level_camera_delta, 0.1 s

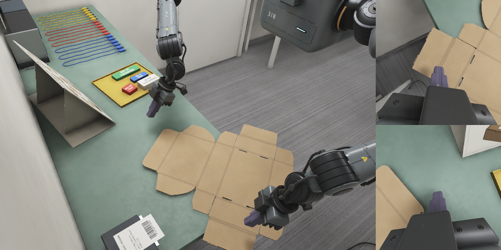R -122 729 798, -45 86 -25, -59 -7 81, 0. L 199 726 355, -42 91 3, 7 0 100, 0. Base. Camera 1622, 2 70 71, 100 -3 0

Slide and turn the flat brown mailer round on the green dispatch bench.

R552503498507488493501 L515507491500499501501 B500500500
